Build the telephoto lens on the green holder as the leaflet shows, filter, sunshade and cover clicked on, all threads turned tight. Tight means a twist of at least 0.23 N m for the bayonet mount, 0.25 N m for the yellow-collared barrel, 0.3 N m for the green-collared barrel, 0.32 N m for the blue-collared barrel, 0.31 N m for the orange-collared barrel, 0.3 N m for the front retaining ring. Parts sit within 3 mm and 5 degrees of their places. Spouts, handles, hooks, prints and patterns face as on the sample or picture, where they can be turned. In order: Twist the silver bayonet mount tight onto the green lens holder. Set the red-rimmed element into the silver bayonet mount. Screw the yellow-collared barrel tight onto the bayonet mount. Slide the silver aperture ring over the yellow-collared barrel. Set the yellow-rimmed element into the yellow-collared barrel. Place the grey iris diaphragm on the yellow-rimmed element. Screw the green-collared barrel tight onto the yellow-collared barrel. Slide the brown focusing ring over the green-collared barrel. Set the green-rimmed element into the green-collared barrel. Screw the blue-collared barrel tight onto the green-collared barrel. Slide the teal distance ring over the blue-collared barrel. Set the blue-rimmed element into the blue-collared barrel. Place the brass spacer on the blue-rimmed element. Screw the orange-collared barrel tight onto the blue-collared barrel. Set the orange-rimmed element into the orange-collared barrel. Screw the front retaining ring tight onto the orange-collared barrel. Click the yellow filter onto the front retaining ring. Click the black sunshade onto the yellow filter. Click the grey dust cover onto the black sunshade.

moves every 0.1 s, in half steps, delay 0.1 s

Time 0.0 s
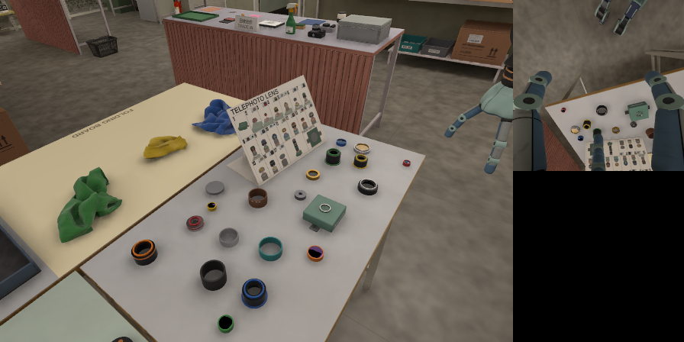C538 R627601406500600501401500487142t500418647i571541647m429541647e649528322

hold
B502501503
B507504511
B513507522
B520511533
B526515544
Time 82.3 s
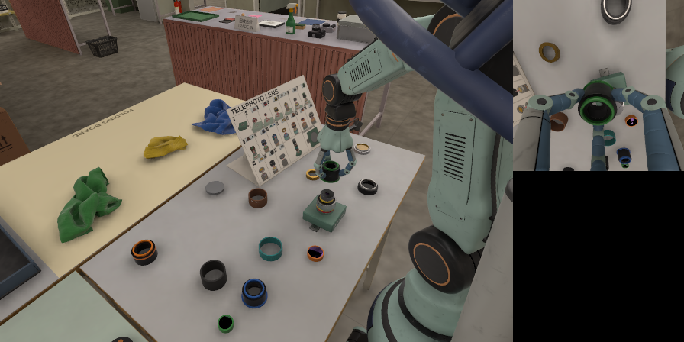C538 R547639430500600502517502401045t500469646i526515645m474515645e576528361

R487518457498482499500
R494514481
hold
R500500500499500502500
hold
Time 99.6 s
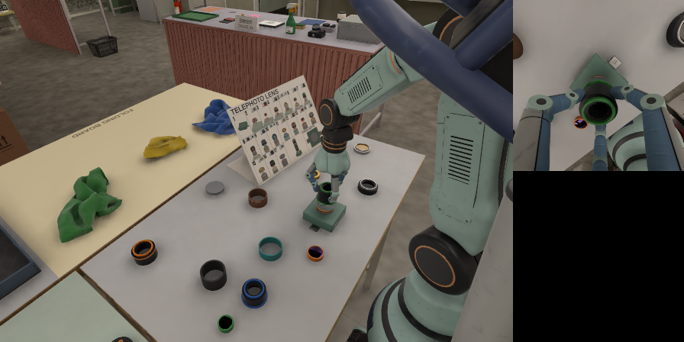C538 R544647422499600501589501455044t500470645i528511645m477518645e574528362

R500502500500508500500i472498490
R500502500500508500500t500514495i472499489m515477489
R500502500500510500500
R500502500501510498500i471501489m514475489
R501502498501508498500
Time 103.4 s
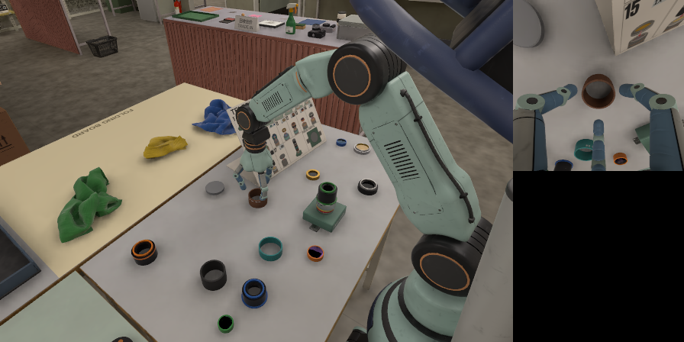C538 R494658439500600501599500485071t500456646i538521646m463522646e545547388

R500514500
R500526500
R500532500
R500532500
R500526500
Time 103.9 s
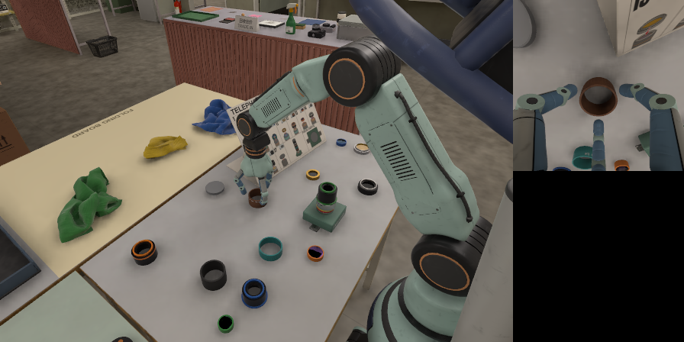C538 R494664439500600500599500485071t500456646i538521646m463522646e544549389

R501520498
R500512500
R500506500
hold
R500500500t500506500i495498500m505497500
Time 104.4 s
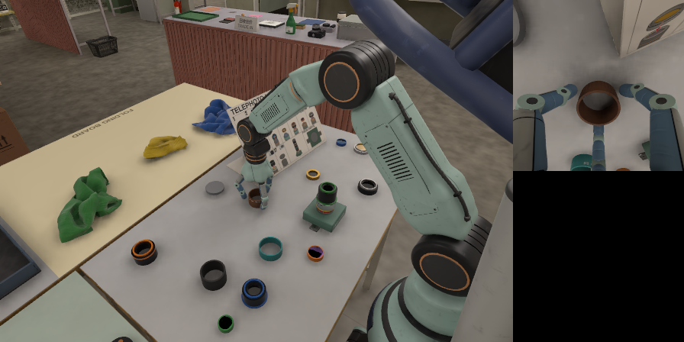C538 R494668439500600501599500485071t500456646i538521646m463522646e542551391

Rt500501500i498499500m502499500
Rt500506500i492496499m508495499
Ri496498500m504497500
Ri496498500m504498500
R500500500500502500500t500504501i500500501m500500501
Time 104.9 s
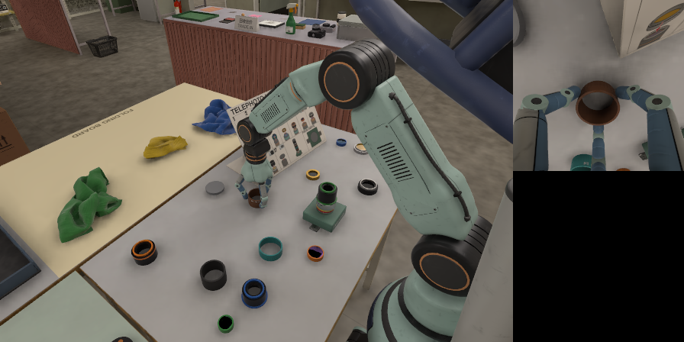C538 R494668439500600501599501485058t500462646i532518646m468518646e542551391

Rt500504499i494496498m506496498
Rt500510497i486492495m514492495
Rt500514495i480488492m520488492
R500496500500498500500i481489493
R504472499500494500500t500514496m518490494
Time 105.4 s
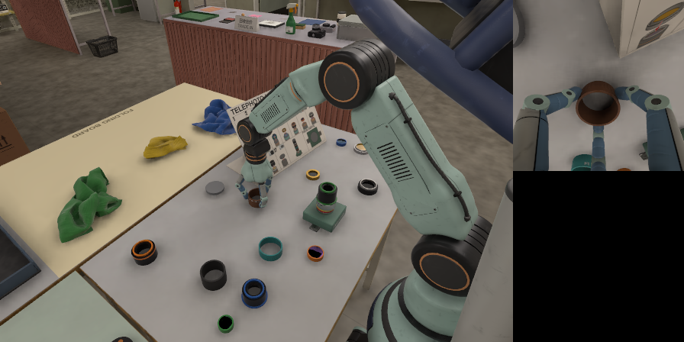C538 R494667439500600501599500485054t500464646i530517645m470517646e542551391

R512442496500490500500
R531422490500486500500
R548414483500484500500
R565418478500484500500
R577426474499482497500
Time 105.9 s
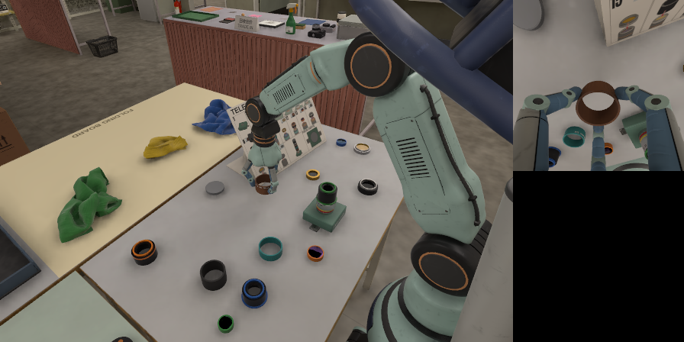C538 R504648436499600501600501497054t500464646i530517645m470517646e555539381

R584434472499482497500
R589444469500484500500
R596458467500484500500
R600470467499482497500
R596484467499482497500
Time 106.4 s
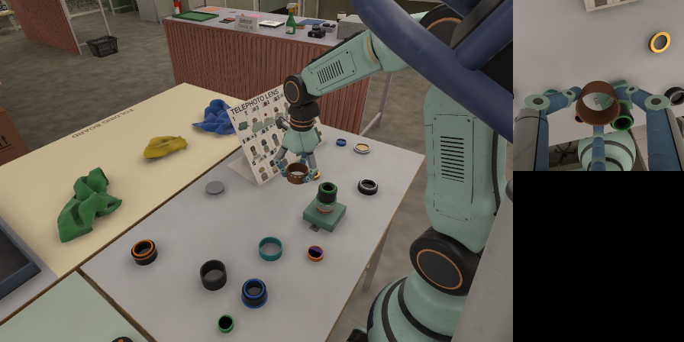C538 R526634428499600501599501512054t500464646i530517645m470517646e569530367

R586498470499484497500
R567512479499484497500
R543520485499484497500
R522516493499490497500
hold
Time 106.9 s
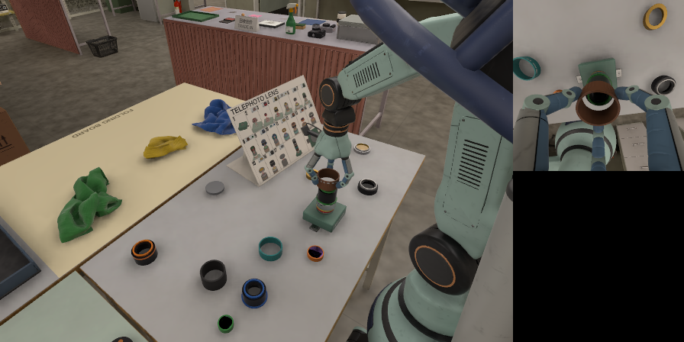C538 R544636422500600501596500527054t500464646i530517645m470517646e578527356

hold
hold
R499502502
R499508502
R500510500
R500510500
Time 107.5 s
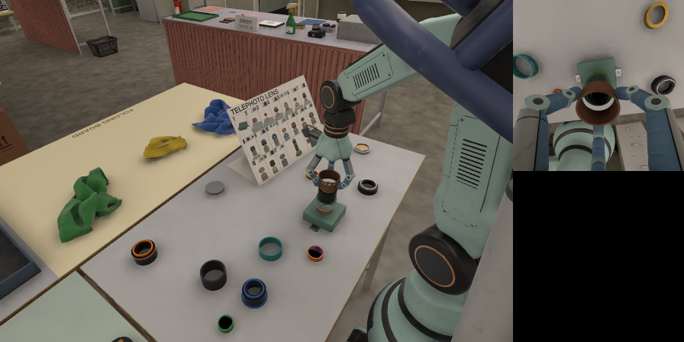C538 R545637422500600500596500527054t500464646i530517645m470517646e578527357

R500510500
R500512500
R500512500
R500510500
R500510500
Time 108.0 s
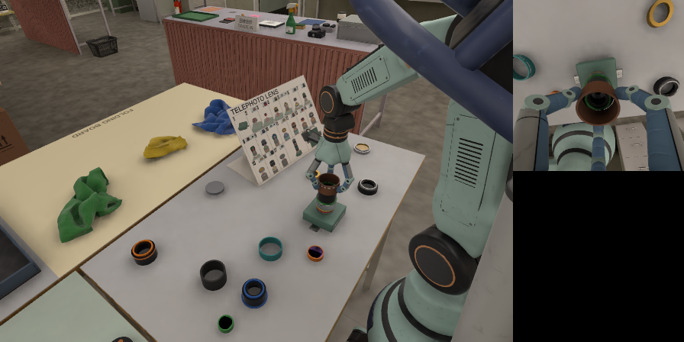C538 R545640422500600500596500527054t500464646i530517645m470517646e577527359

R500510500
R500510500
R500510500
R500510500
R500510500
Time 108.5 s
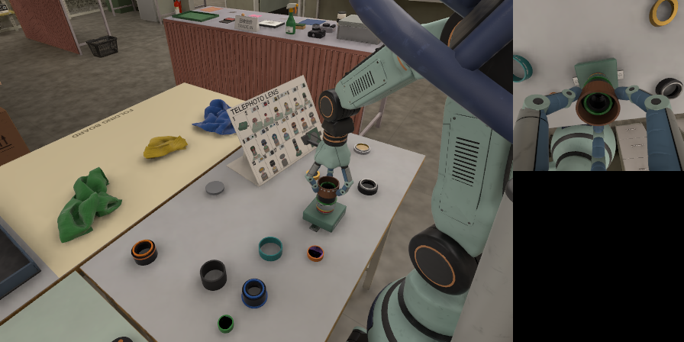C538 R545643422500600500596500527054t500464646i530517645m470517646e576528360

R500510500
R500510500
R500510500
R500510500
R500510500
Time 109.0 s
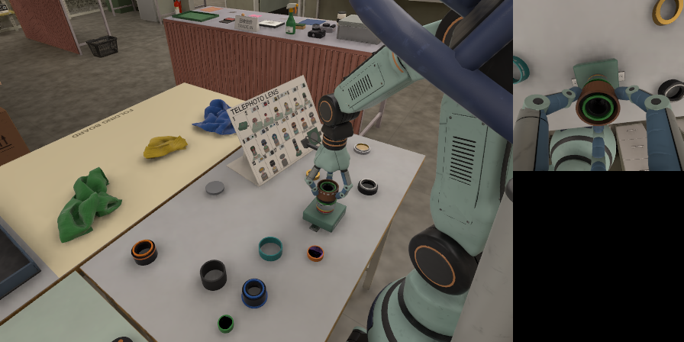C538 R545646422500600500596500527054t500464646i530517645m470517646e575528362

R500510500
R500510500
R500510500
R500508500i481490494m518491494
R500500500
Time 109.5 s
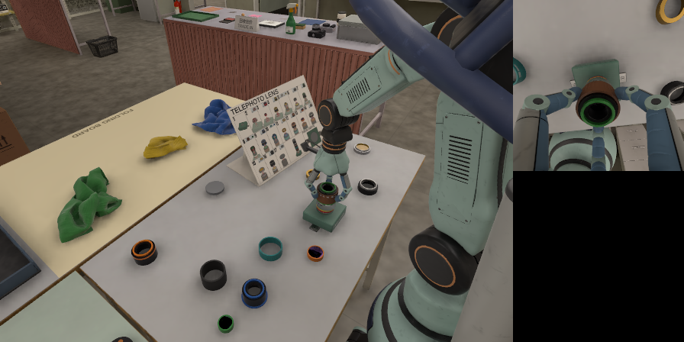C538 R545648422500600500596500527054t500464646i530517645m470517646e574529363

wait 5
Rt500513496i482490494
R500500500500498500500t500506499i491495498m509496498
Rt500499500i500500501m500500501
Rt500498500i502501500m498501500
R500502500t500496500i503502500m496502500
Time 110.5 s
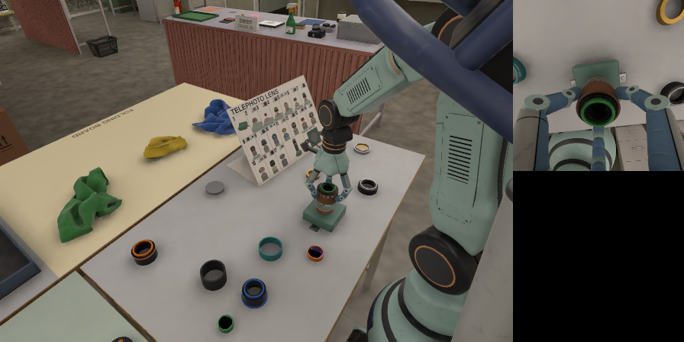C538 R545648422500600501596500528057t500463646i532518646m469518647e574528363

Rt500493500i506503500m493504500
R500496500i506503500
R500474500
R499450497i502501500
R491446489500492500500
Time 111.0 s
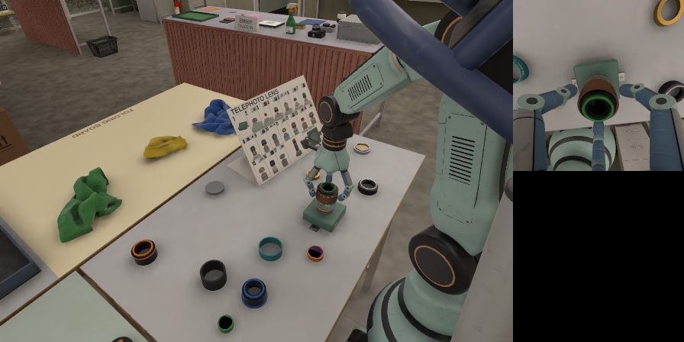C538 R544644422500600501596500528071t500456646i538522646m463522647e575528362

R481454476500484500500t500506500i495497500m505497500
R461470453500476500500t500512500i490494500m510494500
R443486432500470500500i490494500m510494500
R434496420500468500500t500502500i497498500m503498500
R434500416497468501500t500506498i491495497m509494497
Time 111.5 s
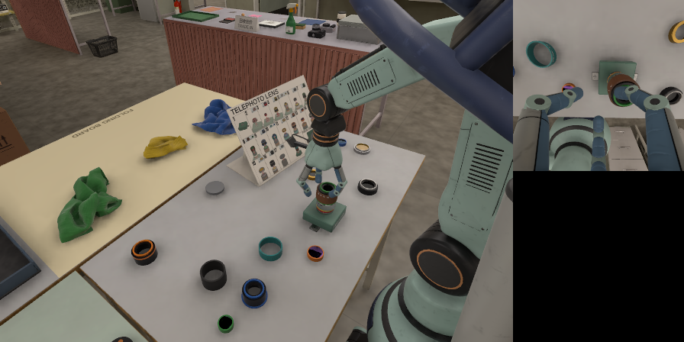C538 R533635408500600502587499549051t500466646i529517646m471517647e582526352

R432504415497468501500t500502500i497499499m503498499
R433510418497470501500t500508498i491495497m510494497
R431514417497470501500t500500502i502501502m498501502
R431516417499468502500t500503500i496497500m505498500
R433522418497468501500t500497501i504502502m495503502
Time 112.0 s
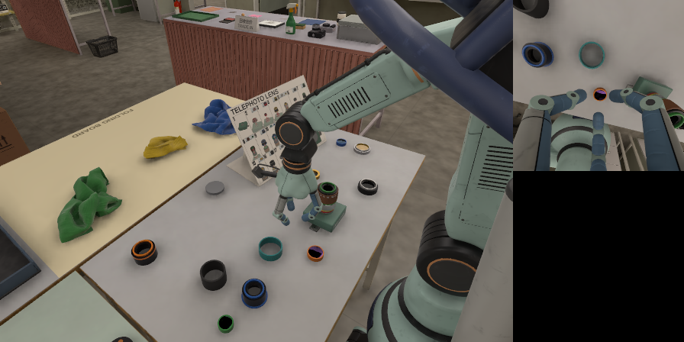C538 R516637387500600501571499571040t500471646i524514645m477513645e582526354

R433526418497468501500
R432530420497468501500t500498501
R433534418497468501500
R434538420499470502500
R436542423499470502500
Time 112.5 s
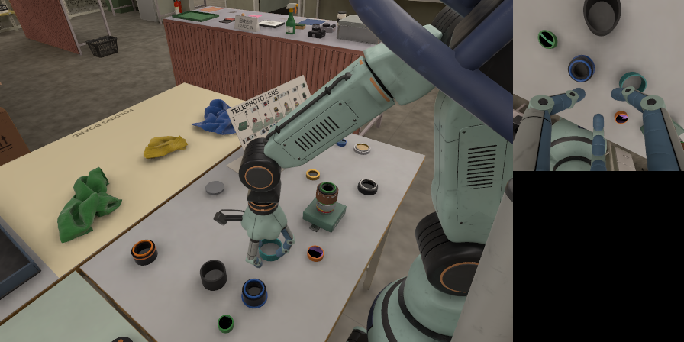C538 R498645365500600501546499589046t500469647i527515646m473515647e568529357

R436544423497468501500
R437546425497468501500
R442546429497468501500
R448546436497468501500
R462542455499468502500
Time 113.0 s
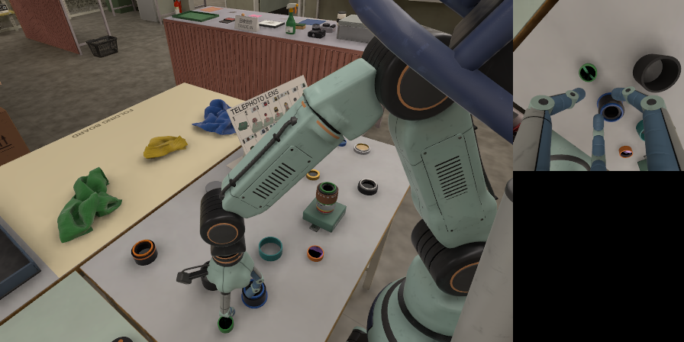C538 R480658343500600501515499599046t500469647i527515646m473516647e545537352

R474536470499470502500
R488520485497482501500
hold
hold
hold
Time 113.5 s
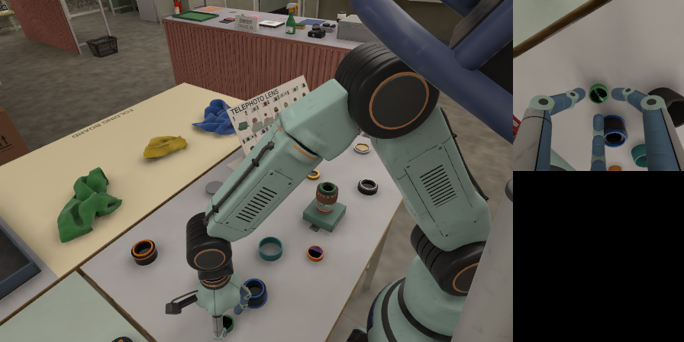C538 R477663339500600500501500600046t500469647i527515646m473516647e539540350

R500502500
R500508500
R500518500
R500522500
R500524500
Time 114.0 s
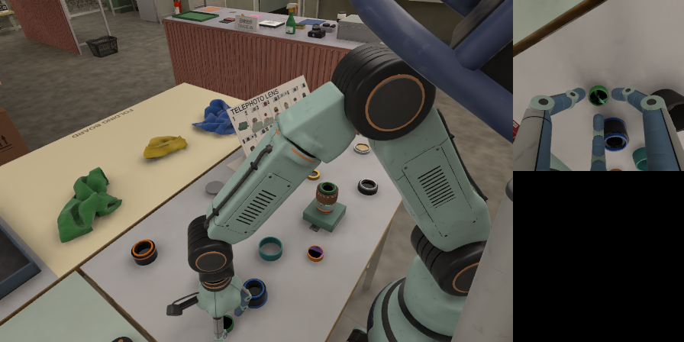C538 R477665339499600500501500600046t500469647i527515646m473516647e538541350

R500518500
R500512500
hold
hold
Rt500511500i490495500m510494500
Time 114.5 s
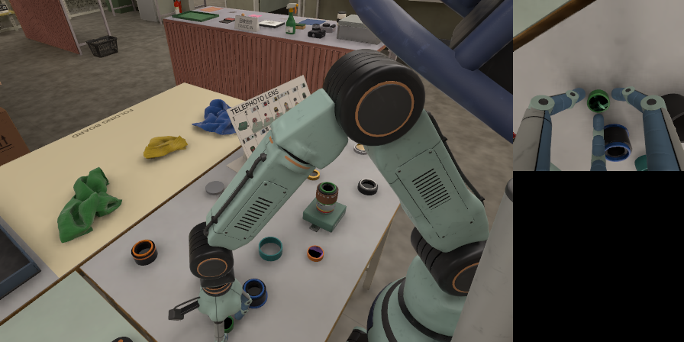C538 R477669339499600500501500600046t500469647i527515646m473516647e536543350

Rt500504499i496498499m504498499
Rt500504500i497498500m503498500
Rt500505500i496498500m502499500
Rt500505500i497498500m500500501
Rt500502500i496498500
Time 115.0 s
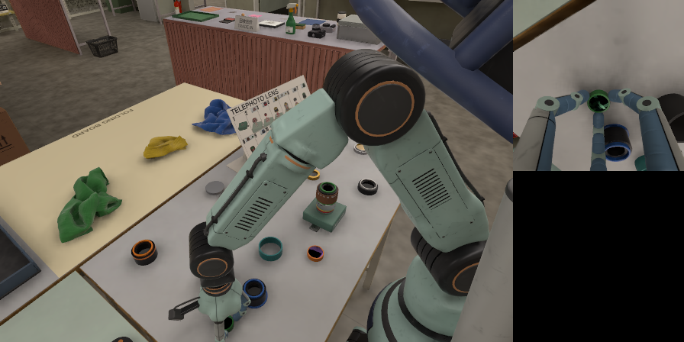C538 R477669339499600500501500600033t500477647i521513647m478513647e536543350

Rt500504498i495497498m506496497
Rt500508496i490493495m513492494
Rt500509496
R503486503500496500500i490494495m511494495
R508462509500484500500
R521444526500474500500
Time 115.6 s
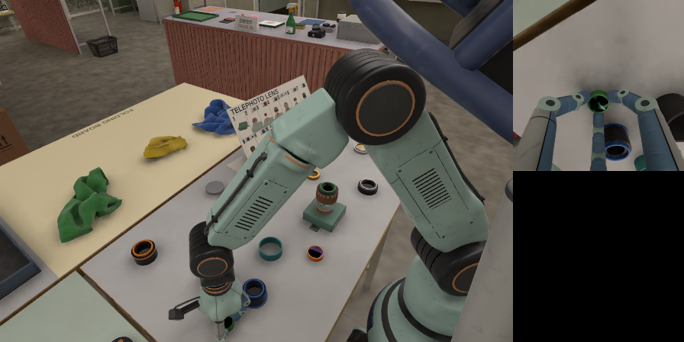C538 R477668339499600500500500600030t500478646i520511646m479512646e537542350

R541436548500466500500
R554442565500464500500
R561452574501464498500t500509496i489494495m511493495
R564460577501464498500t500510496i488493494m513492494
R566466580503462499500t500511495i486492493m514492493
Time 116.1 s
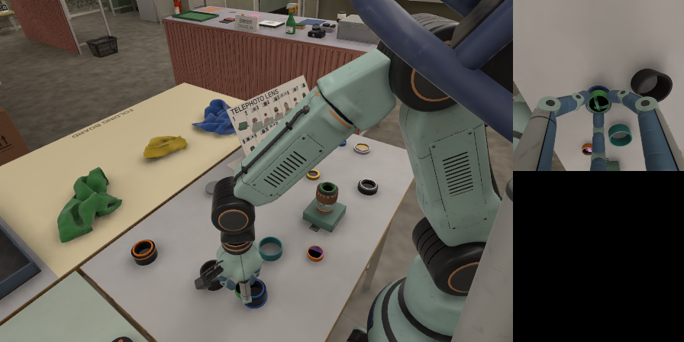C538 R488652353499600500470500595030t500478646i520511646m479512646e555533356

R566470580503462499500m515491493
R565472582501464498500
R565474582501464498500
R567476582501464498500
R567476582503462499500
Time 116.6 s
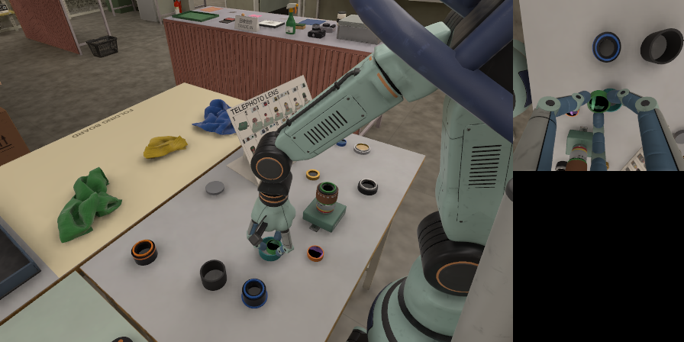C538 R508643377499600500436500577030t500478646i520511646m479512646e576527356

R567478582503462499500
R567480582501464498500
R566482584501464498500
R566484584503464499500
R568486585503464499500
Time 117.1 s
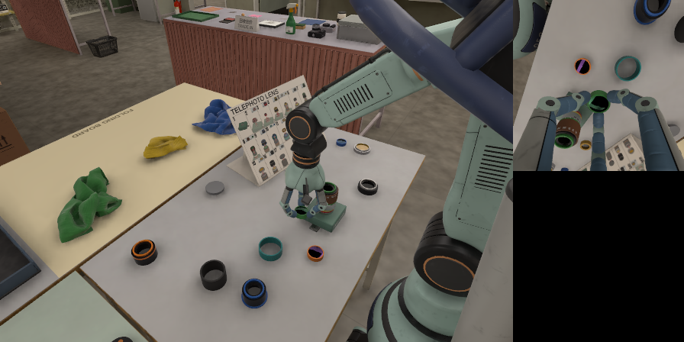C538 R527638400499600500413499549030t500478646i520511646m479512646e582526352

R565488582503462499500
R562492578503462499500
R550500564501464498500
R536510548501464498500
R522512529503472499500
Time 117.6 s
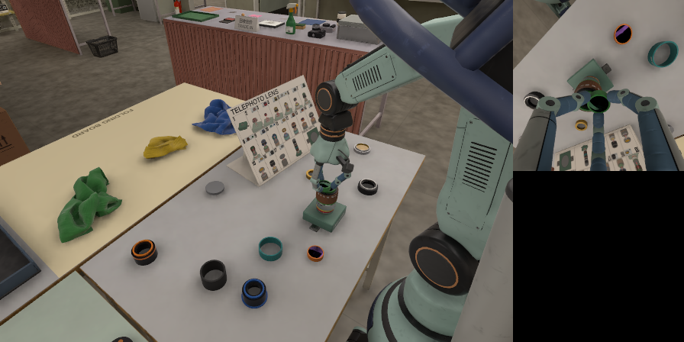C538 R542635418499600500402499520030t500478646i520511646m479512646e579527354

R510506514503486499500
hold
R500500500
hold
R500502500
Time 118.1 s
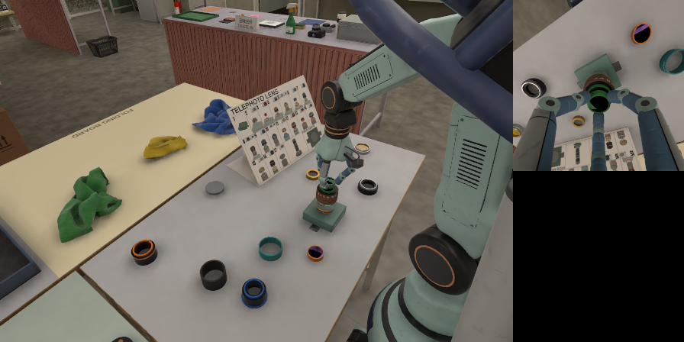C538 R545637422500600501400499507030t500478646i520511646m479512646e578527356

R500508500
R498510499
R498508499
R500508500
R500508500
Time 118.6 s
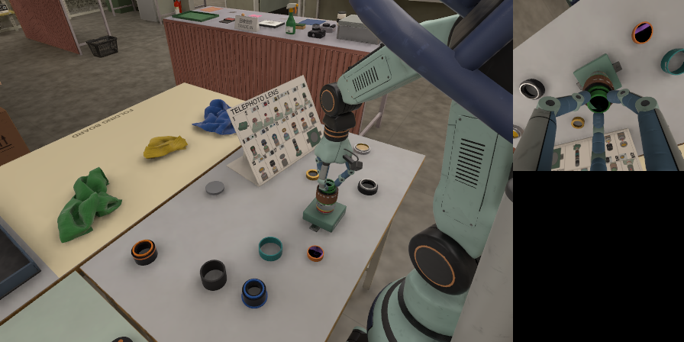C538 R545639422500600501400500507030t500478646i520511646m479512646e577527357

R500508500
R500508500
R500500500
hold
hold
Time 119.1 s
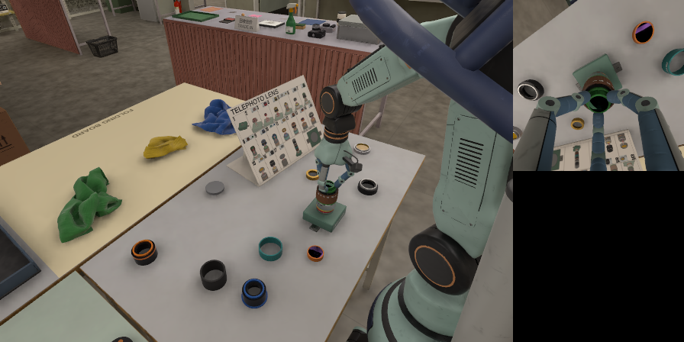C538 R545640422499600501400499507030t500478646i520511646m479512646e577527358

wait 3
Rt500510496i488494495m513493494
Rt500504499i495497498m505497498
Rt500499500i501500500m499500500
Rt500497500i502501500m498501500
R500500500500498500500t500496500i504502500m496502500
R500496500t500498500i501501500m499501500
R498480495500496500500t500494500i505503500m495503500
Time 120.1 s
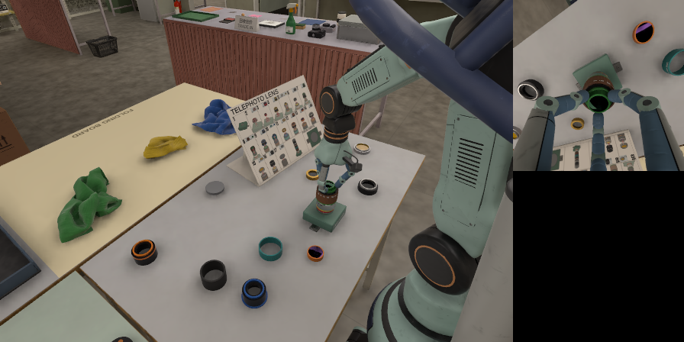C538 R545640422500600501400500506035t500475646i522512646m477513646e577527358

R490466486500492500500t500485500i512507500m488507500
R471474462500482500500i512507500
R453490441500474500500
R439504424500472500500
R434514416500472500500i502501500
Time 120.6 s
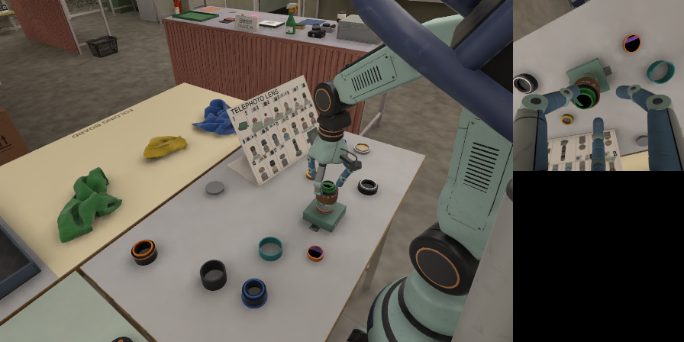C538 R537635412500600501400500491065t500459647i535520646m465520646e582526352

R434518416498470499500
R434520416497470501500
R431524417497472501500
R431528417497472501500
R433530418497470501500
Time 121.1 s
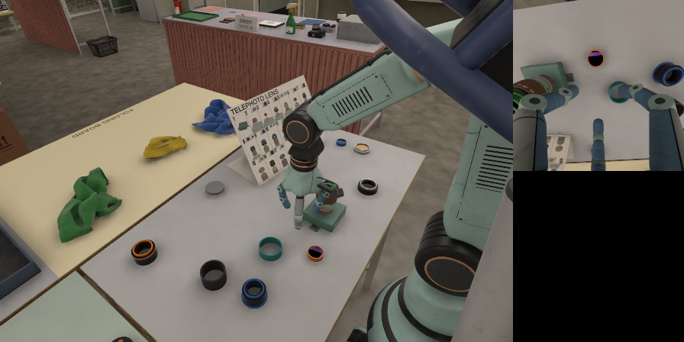C538 R518640389501600501407501464066t500459647i536520646m464520646e579527355

R433532418499470502500
R434536416499470502500
R435538418497470501500
R439540424497470501500
R444540434497472503500
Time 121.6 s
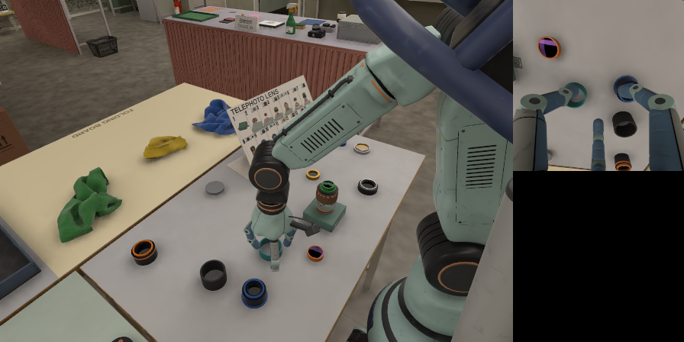C538 R502649368500600501419501441066t500459647i536520646m464520646e567529358

R460538450497472501500
R475532468499472502500
R486520485499482502500
hold
hold
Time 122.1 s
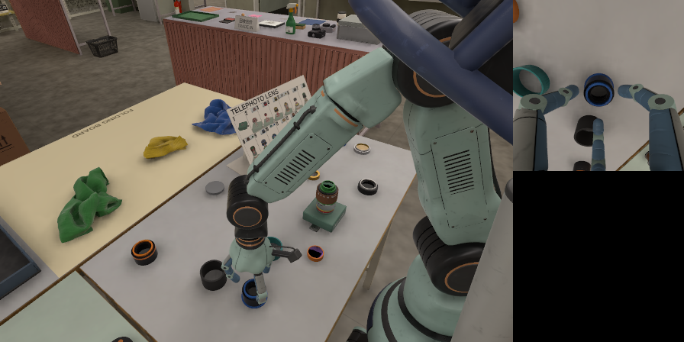C538 R493657357500600501436500423066t500459647i536520646m464520646e554533357

hold
R500516500
R500530500
R500534500
R500532500
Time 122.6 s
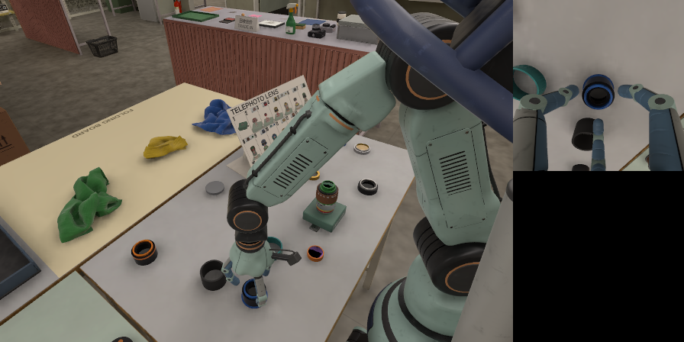C538 R492662357499600500435500424066t500459647i536520646m464520646e551535357

R502528501
R500520500
R500512500
R500506500
hold
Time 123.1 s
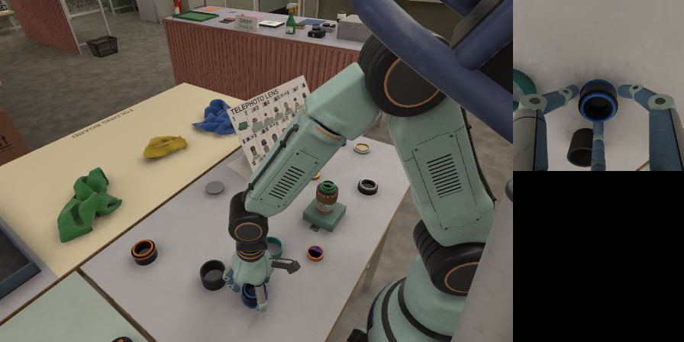C538 R493667357499600500435500424066t500459647i536520646m464520646e547536357

Rt500506500i495498500m505497500
R500500500t500502500i498499500m502499500
Rt500508498i490494498m511494498
R500500500500502500500t500505500i496498500m504498500
Ri497498501m504498501
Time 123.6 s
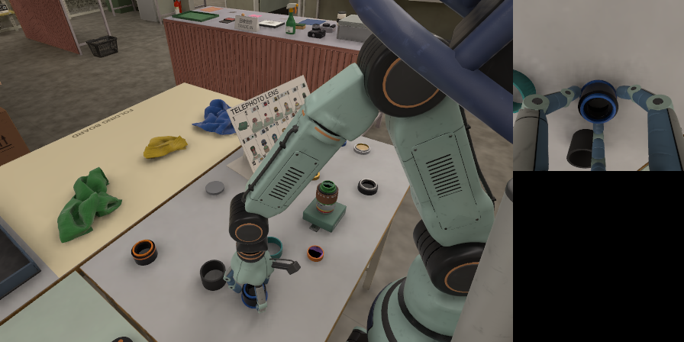C538 R493667357499600500435500424055t500464646i530517645m470517646e547537357

Rt500503500i495497500m505497499
Rt500511496i485491495m516491494
Rt500518493i477486489m524486489
Rt500518493i477487489m524486489
R501496503500498500500m523487490
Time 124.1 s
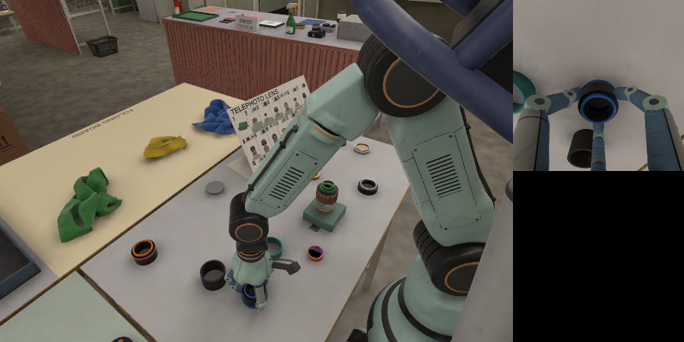C538 R493667357499600500435500424051t500466646i529517646m471516646e547537357

R509476511500490500500
R519454524500482500500t500517494
R536442544500476500500i479487491
R549436559500472500500
R555438568500472500500
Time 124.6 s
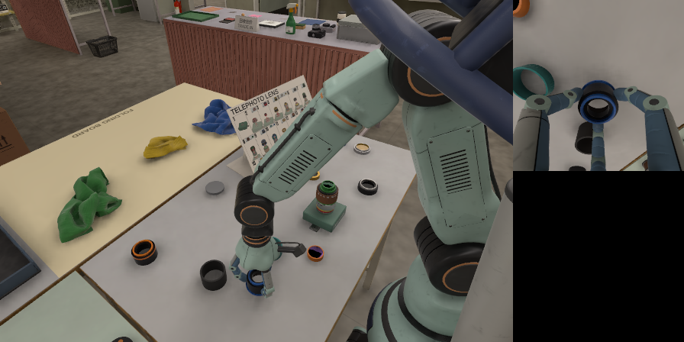C538 R498657364499600500447500415051t500467646i528517646m471516646e562531358

R556440570501472498500
R557444573501470498500
R559446575501470498500
R561452576501470498500
R562458578503470499500
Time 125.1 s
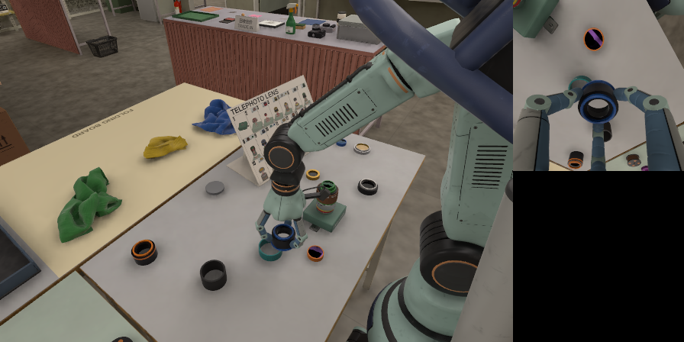C538 R513643382499600500470499405051t500467646i528517646m471516646e577527356

R563464581503472499500
R564468583501472498500
R566476584501470498500
R568482585503470499500
R562490583503470499500
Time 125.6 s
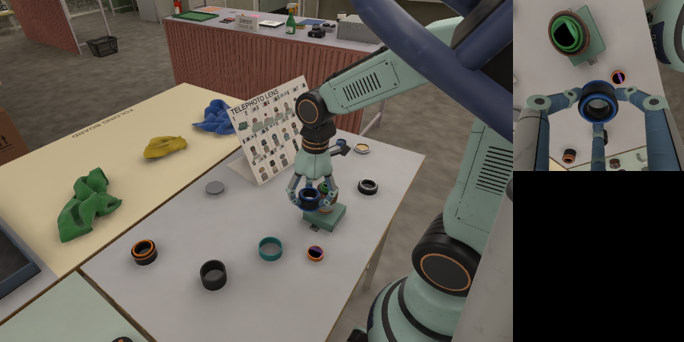C538 R530633404499600500497499400050t500467646i528517646m471516646e583526351

R557496575503470499500
R544508557503472499500i479486490m524488490
R531514538501474496500
R514512520501484498500
hold
